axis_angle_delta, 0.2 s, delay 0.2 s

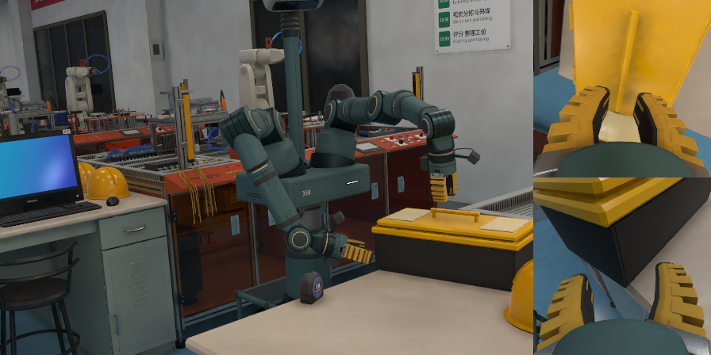R 524 -217 53, 53 79 -31, 83 -55 0, 64. L 690 -75 212, -4 17 -98, 20 -96 -17, 30. Camera 1752 -1506 580, -78 61 -17, 62 78 -7

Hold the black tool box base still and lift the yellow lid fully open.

right position: 0.8 1.3 0.1; rotation: -0.70 -0.64 0.33 0.1; gripper: 6.3
left position: -0.1 0.4 -1.7; gripper: 2.8
